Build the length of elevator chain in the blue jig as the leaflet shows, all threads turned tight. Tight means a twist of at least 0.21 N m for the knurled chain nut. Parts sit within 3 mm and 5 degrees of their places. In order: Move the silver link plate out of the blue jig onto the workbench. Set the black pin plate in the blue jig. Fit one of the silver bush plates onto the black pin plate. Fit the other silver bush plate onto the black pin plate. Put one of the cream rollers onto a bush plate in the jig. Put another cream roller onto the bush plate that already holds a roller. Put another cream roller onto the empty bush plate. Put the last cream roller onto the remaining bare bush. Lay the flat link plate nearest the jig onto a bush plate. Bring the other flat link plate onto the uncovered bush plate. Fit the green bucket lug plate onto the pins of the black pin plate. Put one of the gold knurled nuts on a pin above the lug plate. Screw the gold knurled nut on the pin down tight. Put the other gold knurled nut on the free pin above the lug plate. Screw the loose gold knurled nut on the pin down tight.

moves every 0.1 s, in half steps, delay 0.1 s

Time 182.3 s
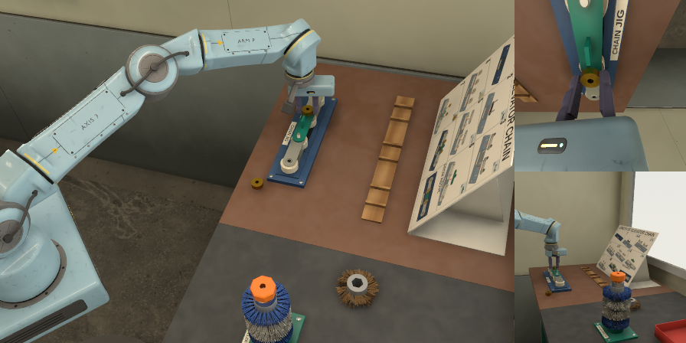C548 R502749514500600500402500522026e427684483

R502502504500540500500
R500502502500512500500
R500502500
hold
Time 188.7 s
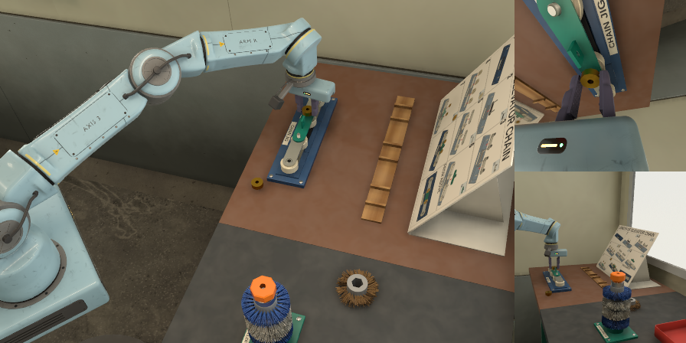C548 R502749515499600499412500547030e428685482

hold
hold
R498490500500482500500
R496472498500456500500
R495470493500434500500
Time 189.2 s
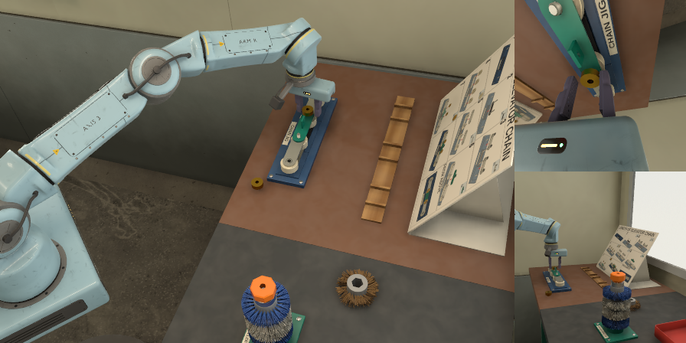C548 R502747515499600499407500538034e428683482

R497484490500418500500
R501498488500410500500
R503502488500406500500
R505500487500406500500
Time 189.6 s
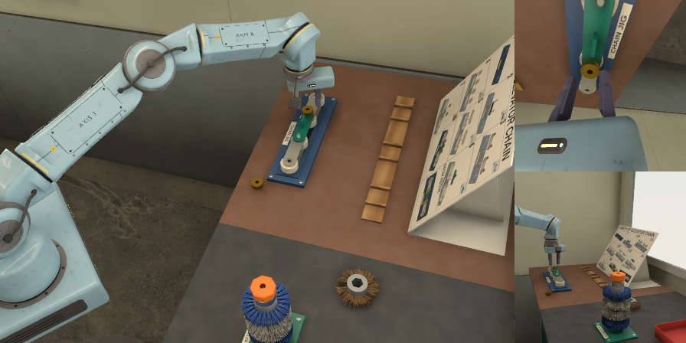C548 R501744513499600499401499485034e427680482

R507500489500404500500
R509500491500400500500
R509500493500398500500
R511500493500396500500
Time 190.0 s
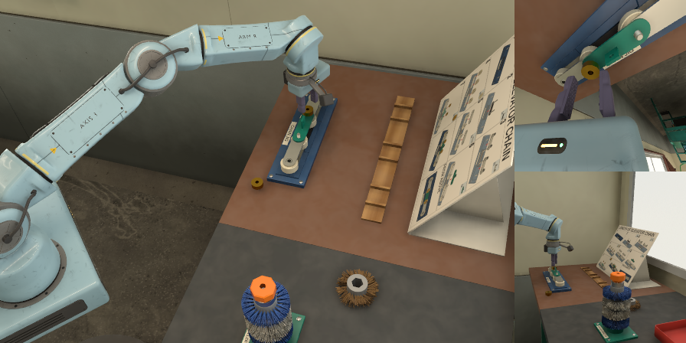C548 R503744511499600499444499417034e429680480

R515500496500396500500
R516500500500394500500
R514500502500392500500
R514500504500388502500
